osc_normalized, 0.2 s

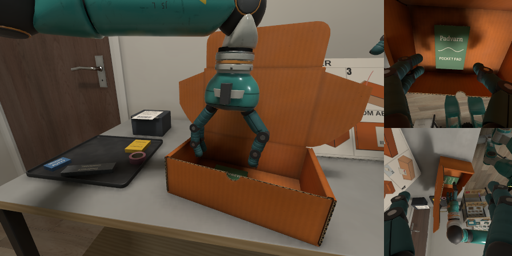R 506 -267 271, -1 50 -87, -100 -1 1, 126, tips 0 -75 146, 12 74 147, -12 74 147. L 487 2 79, 1 2 -100, -27 -96 -2, 85, tips 0 52 145, 12 -50 147, -12 -50 147. Base. Head 10 19. Camera 195 16 228, 93 16 -32, 17 -99 0

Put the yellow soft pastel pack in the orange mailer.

[0.000, 0.000, 0.000, 0.000, 0.000, 0.000, -1.00, 0.000, 0.000, 0.000, 0.000, 0.000, 0.000, 0.000, 0.000, 0.000, 0.034, 0.176, 0.146, -0.005, 0.008, 0.043, -0.39, 0.000, 0.000, 0.000, 0.000, 0.000, 0.000, 0.000, 0.000, 0.000, 0.000, 0.000, 0.000, 0.000, 0.000]
